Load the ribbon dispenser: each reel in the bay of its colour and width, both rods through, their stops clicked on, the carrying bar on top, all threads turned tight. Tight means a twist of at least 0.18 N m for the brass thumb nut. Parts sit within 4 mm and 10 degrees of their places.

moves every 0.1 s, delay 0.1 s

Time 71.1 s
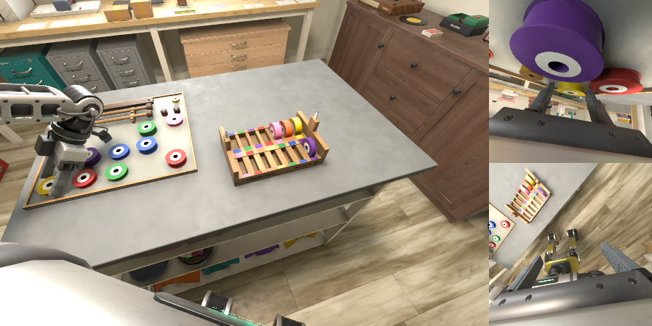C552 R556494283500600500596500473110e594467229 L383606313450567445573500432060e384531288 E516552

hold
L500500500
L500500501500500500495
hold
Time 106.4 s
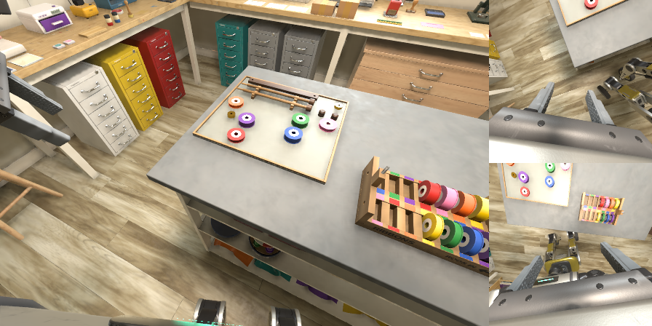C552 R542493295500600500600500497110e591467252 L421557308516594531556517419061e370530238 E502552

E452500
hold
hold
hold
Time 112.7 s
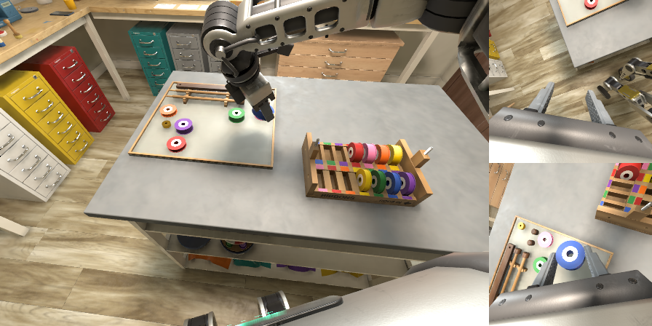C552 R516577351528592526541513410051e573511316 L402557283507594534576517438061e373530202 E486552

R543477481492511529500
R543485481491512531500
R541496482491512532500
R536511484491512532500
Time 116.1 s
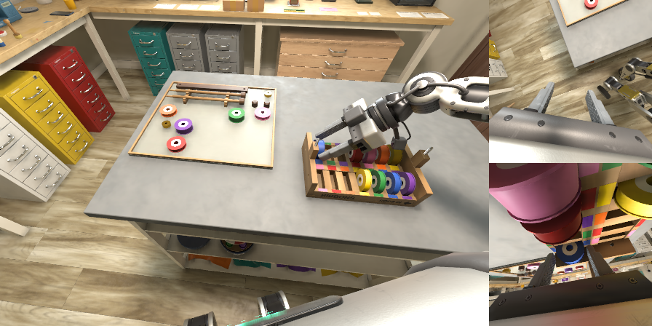C552 R546593337434575507490500401060e622531276 L402557283507594534576517438061e373530202 E486552

R497451503505493486500
R492448507507490480500e490485520
R485450511509489477500e482478533
R477454516509488476500e471473545
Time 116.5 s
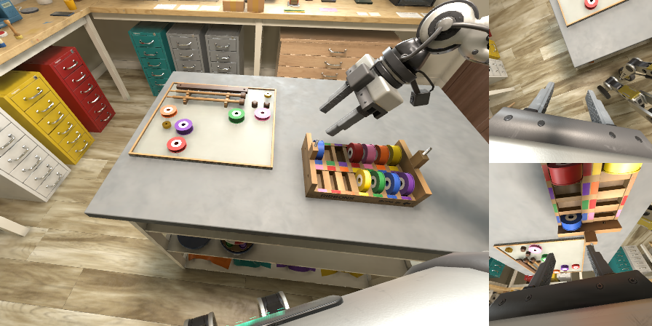C552 R542571340456589508505512401060e617525284 L402557283506594534576517438061e373530202 E486552

R472460520509488475500e459468550
R465468524510487474500
R460475527510487474500
R456484529510487475500
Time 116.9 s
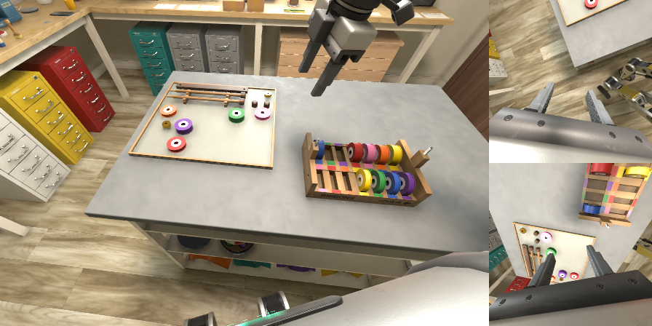C552 R530557349487598516527519406060e602514301 L403557283506594534576517438061e373530202 E486552

R455493530510487474500
R455504530510487474500
R455514530510487474500
R459525528510487475500
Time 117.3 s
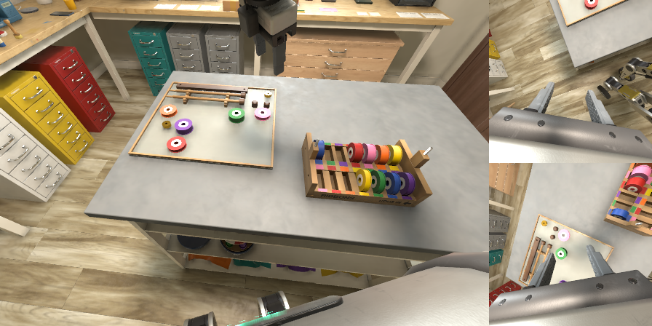C552 R510555362521593531552516416060e570504315 L403557283506594534576517438061e373530202 E486552

R464533525510487476500
R470542521510487476500
R476549518509488478500
R483554513505492486500
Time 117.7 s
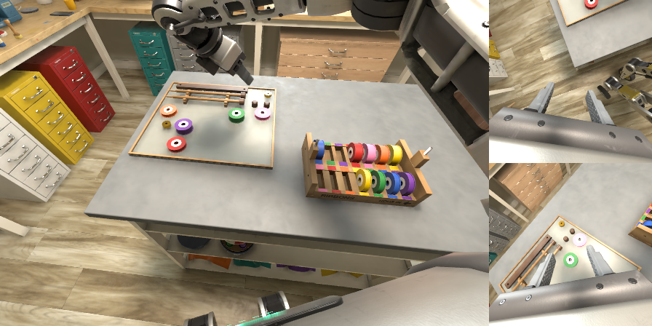C552 R494573373547571552572503431060e532515317 L403557283506594534576517438061e373530202 E486552

R489554508502496493500
R494546504501498498500
R497534501
R500519500500499500500
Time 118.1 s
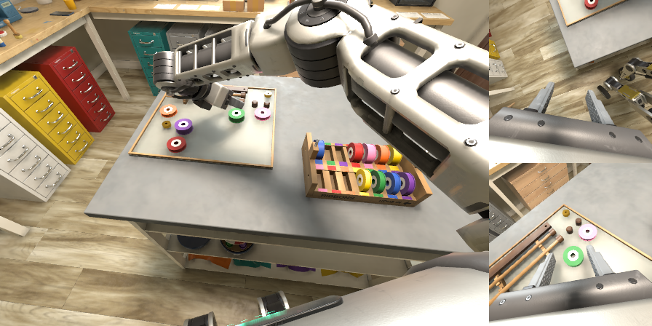C552 R491591375550567555574500433060e524526316 L403557283506594534576517438061e373530202 E486552

hold
hold
hold
hold
R503508503
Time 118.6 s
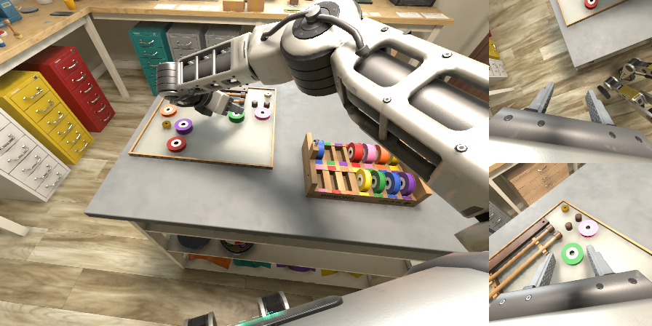C552 R491594375550567556575500434060e523529315 L403557283507594534576517438061e373530202 E486552

R506515507
R506518506
R504517504
R501515502
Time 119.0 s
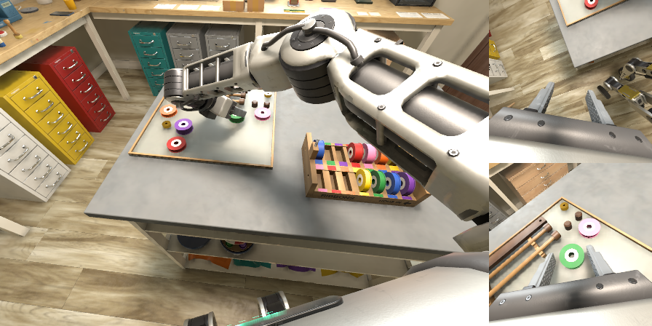C552 R493599377550567555575500433060e523533315 L402557283507594534576517438061e373530202 E486552

R500512501
R500507500
hold
hold
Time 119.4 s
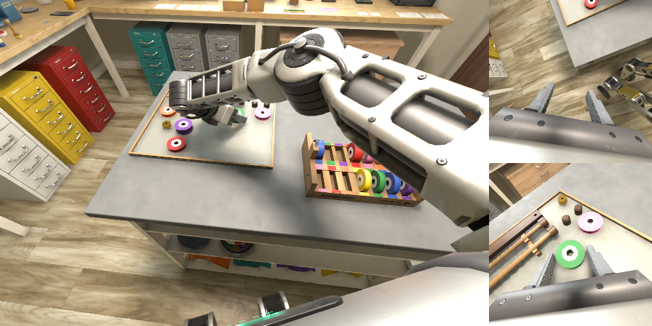C552 R493604378550567555575500434060e522537314 L403557283507594534576517438061e373530202 E486552

R500500500500500500488
hold
hold
R500500499500500500495
hold
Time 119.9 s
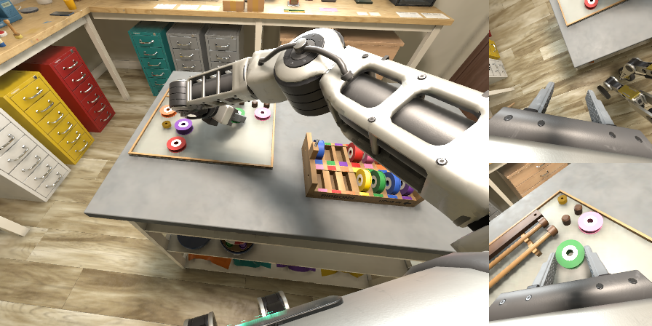C552 R493604378550567556575500434051e522537315 L403557283507594534576517438061e373530202 E486552

hold
hold
R506490497499502503504
R514479492497504508500
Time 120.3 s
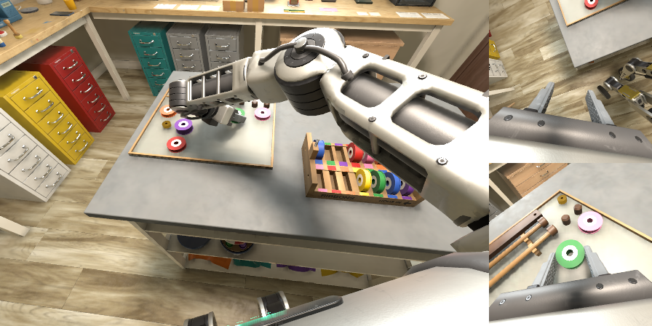C552 R493604377549567555575500433050e522537315 L403557283507594534576517438061e373530202 E486552

R524474485493508517500
R532473478490512524500e569462513
R536471474490513525500
R538472473490512524500
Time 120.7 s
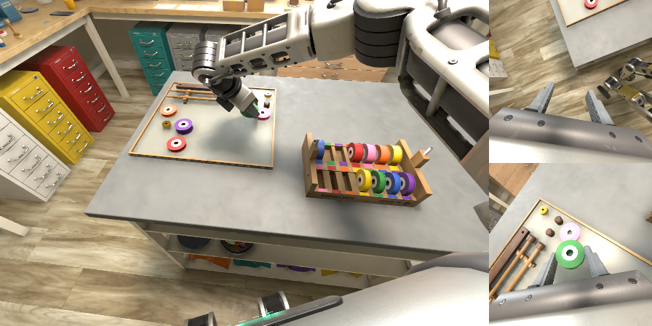C552 R507591368532586539561513422050e552519321 L402557283507594534576517438061e373530202 E486552

R539475472491512523500
R541477472491511523500
R542479472491511522500
R542482471491511522500
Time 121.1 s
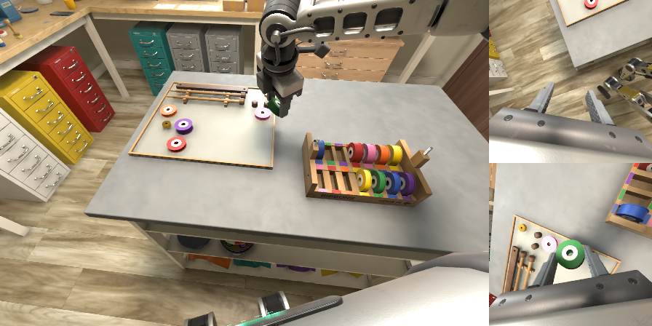C552 R523581358508596526543520412050e579515316 L403557283507594534576517438061e373530202 E486552

R543486471490511523500
R544491471489512525500
R542499471489513527500
R538509473489514528500
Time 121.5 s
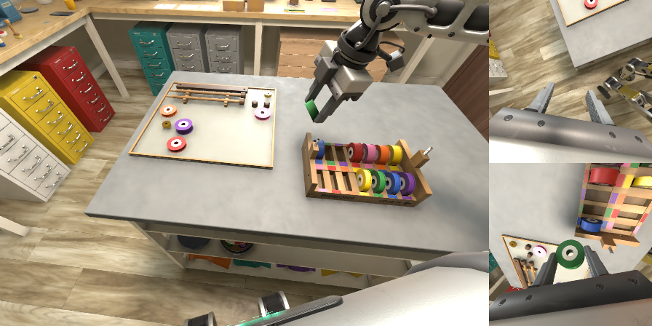C552 R544577343471595511516516403050e614524290 L402557283507594534576517438061e373530202 E486552

R530521479489514529500
R521531484489513527500
R512532492492510520500
R504526497495507513500
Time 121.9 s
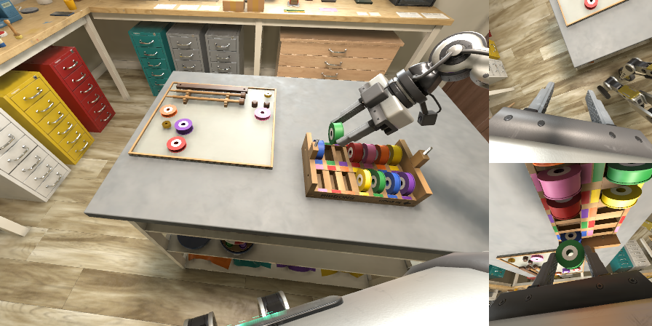C552 R554588336438578507493503400050e623530272 L402557283507594534576517438061e373530202 E486552

R500514499497504507500
R500504500
hold
R500500500
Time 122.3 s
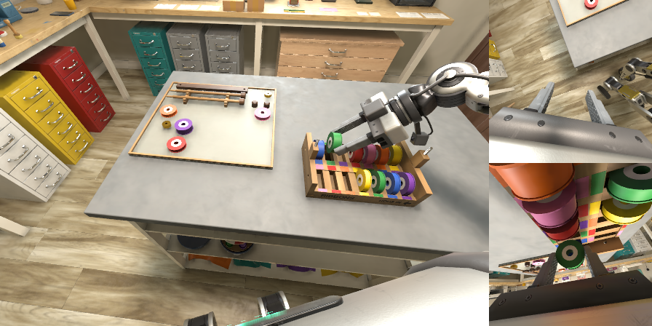C552 R554592336433574507490500401050e624531271 L403557283507594534576517438061e373530202 E486552

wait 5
R500501500
R499503500
R499508500
R500513500
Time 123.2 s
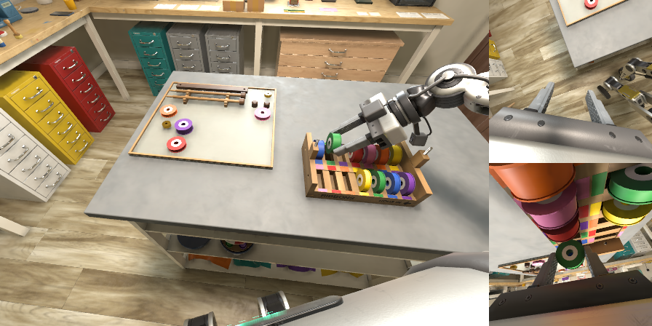C552 R554593336433574507490500401050e623531272 L403557283507594534576517438061e373530202 E486552

R501515500
R500514500
R500508500
R500502500500500500510
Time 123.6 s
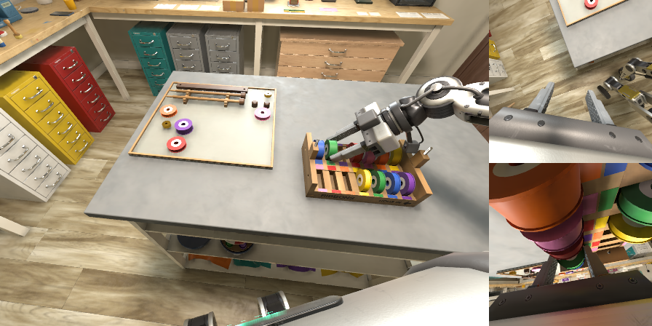C552 R554599336433574507490500401050e623532274 L403557283507594534576517438061e373530202 E486552

R500500500500500499509
hold
R500500500
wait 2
R500488500503497498500
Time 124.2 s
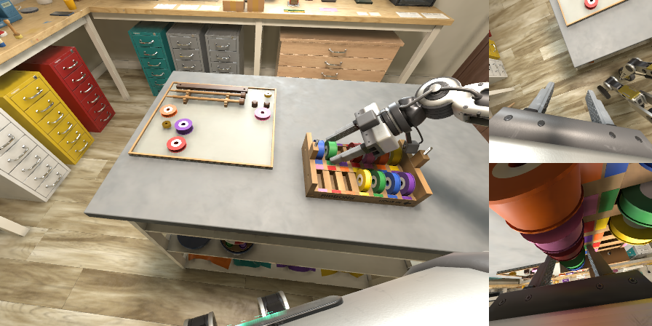C552 R554599336434575507490500401059e623531274 L403557283507594534576517438061e373530202 E486552

R498474501506493494500
R492461502510488490500
R485453504514484486500
R475454507517482483500e491488522 Le500501500
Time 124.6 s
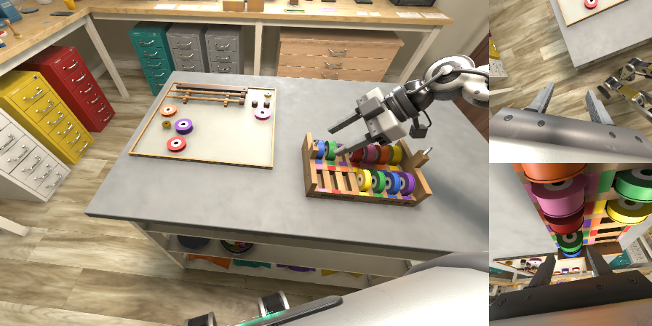C552 R551586337442581508504512401059e622530274 L402557283506594534576517438061e373530202 E486552

R465460510518480482500
R455471512518480481500
R449483513518480482500
R446492514517481483500e457477549
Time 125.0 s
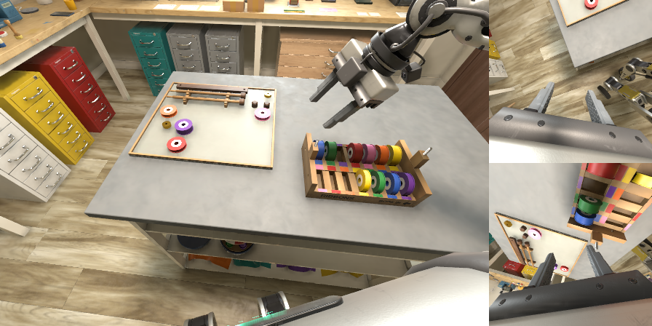C552 R534570341463591517539532414059e611522293 L402557283506594534576517438061e373530202 E486552

R444500514516482484500e450477546
R444505515516483485500e443482542
R444509514515483486500e440487536
R444513514515483486500
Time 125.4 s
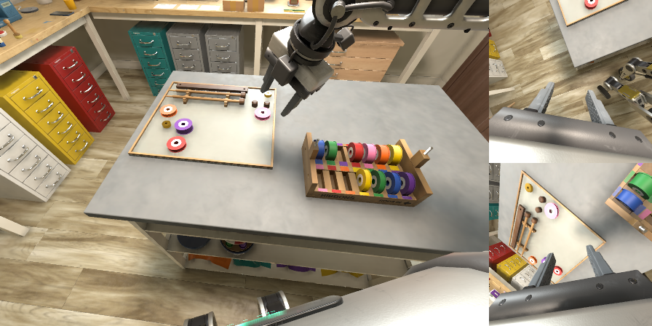C552 R510570348479592533569538438059e587513311 L403557283506594534576517438061e373530202 E486552

R445516514515484486500
R446519513515484485500
R446521514515483485500
R447523514516482484500
